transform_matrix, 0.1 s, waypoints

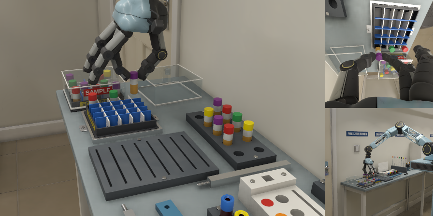R 700 233 104, -8 15 -99, -100 3 9, 15, tips 0 -20 176, 30 100 173, 0 18 178, -30 100 173. Camera 439 -536 370, 36 84 -41, 92 -39 1
matrix: -0.046 -0.995 -0.084 0.700 -0.989 0.034 0.145 0.233 -0.142 0.090 -0.986 0.104; gripper: 0.015; thumb: 0.000 -0.020 0.176; index: 0.030 0.100 0.173; middle: 0.000 0.018 0.178; ring: -0.030 0.100 0.173

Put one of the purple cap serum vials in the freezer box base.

matrix: -0.047 -0.995 -0.084 0.700 -0.989 0.034 0.145 0.233 -0.142 0.090 -0.986 0.098; gripper: 0.001; thumb: 0.000 -0.016 0.174; middle: 0.000 0.011 0.175
